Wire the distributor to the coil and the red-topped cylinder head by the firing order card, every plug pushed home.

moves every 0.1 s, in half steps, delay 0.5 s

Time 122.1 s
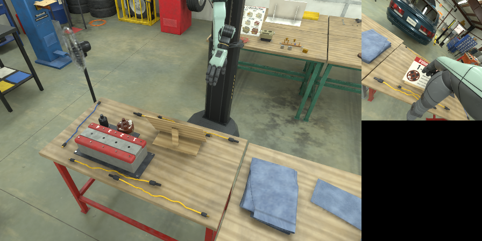C542 R555697564500600500447500415115t519487648i527625649m505626650r484626645e566707647

hold
B500500503
B500500509
B500500518
B500500528
R503500501 B500500536
B500500543
R502500499 B500500549
R502500499 B500500555
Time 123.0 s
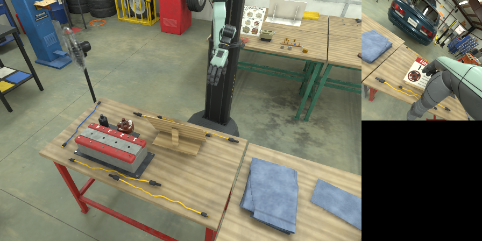C542 R557697564500600500448500414115t519487648i527625649m505626650r484626645e567707646

B500500559
B500500562
B500500564
B500500564
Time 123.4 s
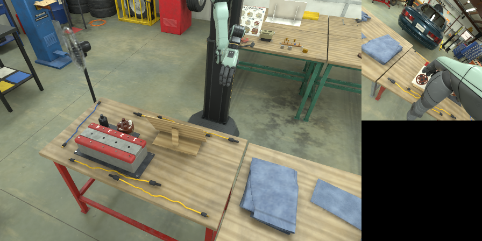C542 R575697563500600500459500409115t519487648i527625649m505626650r484626645e574707646

B500500563
B500500561
B500500557
B500500553
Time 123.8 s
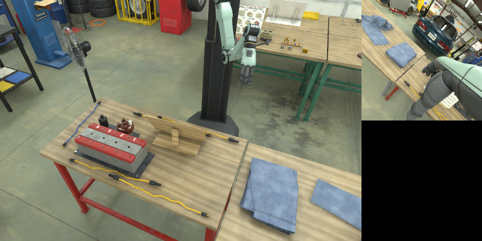C542 R603697566500600500476500403115t519487648i527625649m505626650r484626645e586707647

B500500547
B500500540
B500500532
B500500523
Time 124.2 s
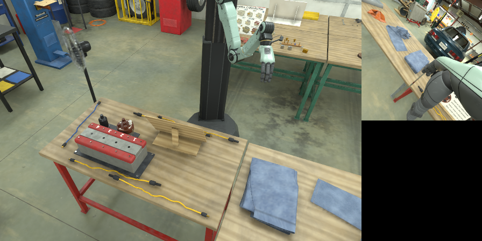C542 R631697574500600500495500400115t519487648i527625649m505626650r484626645e598707650

R498500500 B500500514
R496500497
B504500501
B511500500
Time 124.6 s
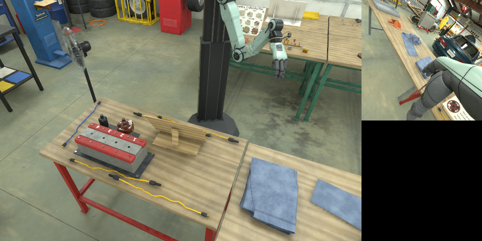C542 R649697583500600500509500400115t519487648i527625649m505626650r484626645e607707654

B520500500
R501502494 B528500499
B534500499
B541500500
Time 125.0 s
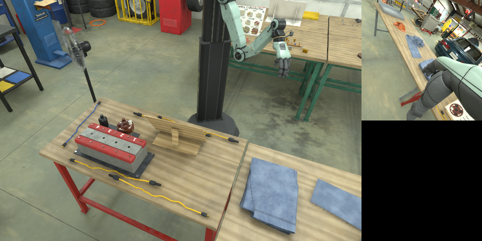C542 R654697585500600500513500401115t519487648i527625649m505626650r484626645e610707655

B547500500
B551500500
B555500500
B559500500
